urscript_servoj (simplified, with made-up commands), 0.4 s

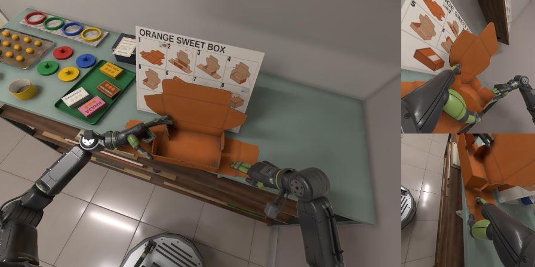R joints 67 26 -49 83 74 -93 -23, 527 -108 878, -7 -20 -98, 34 91 -21, 56, tips 24 75 101, 27 144 96, 10 149 107, -10 37 59, -21 38 54. L joints 7 52 -4 98 135 -45 -3, 475 244 919, 1 -99 -13, -98 1 -21, 96, tips 15 3 124, 27 -144 97, 8 -138 116, -10 -37 59, -21 -38 54. Torso joints 312. Base. Camera 299 24 1510, 43 18 -89, 49 -87 6
right: servoj([1.1746, 0.4483, -0.8492, 1.4568, 1.2862, -1.6291, -0.3997])
right: rq_move(106)
right: set_thumb([0.024, 0.075, 0.101])
right: set_index([0.027, 0.144, 0.096])
right: set_middle([0.010, 0.149, 0.107])
right: set_ring([-0.010, 0.037, 0.059])
right: set_little([-0.021, 0.038, 0.054])
left: servoj([0.1235, 0.8994, -0.0649, 1.7036, 2.3617, -0.7894, -0.0470])
left: rq_move(0)
left: set_thumb([0.015, 0.003, 0.124])
left: set_index([0.027, -0.144, 0.097])
left: set_middle([0.008, -0.138, 0.116])
left: set_ring([-0.010, -0.037, 0.059])
left: set_little([-0.021, -0.038, 0.054])
set_torso([0.312])
set_base([0.000, 0.000, 0.0000])

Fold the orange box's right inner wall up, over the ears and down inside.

right: servoj([1.2336, 0.3836, -0.8682, 1.3070, 1.2742, -1.6365, -0.4663])
right: rq_move(102)
right: set_thumb([0.024, 0.075, 0.102])
right: set_middle([-0.004, 0.153, 0.101])
right: set_ring([-0.010, 0.038, 0.059])
right: set_little([-0.021, 0.038, 0.055])
left: servoj([0.1316, 0.9177, -0.0947, 1.6985, 2.3595, -0.7836, 0.0096])
left: set_middle([-0.010, -0.131, 0.119])
left: set_ring([-0.010, -0.037, 0.058])
left: set_little([-0.021, -0.038, 0.055])
set_base([0.000, 0.000, -0.0002])
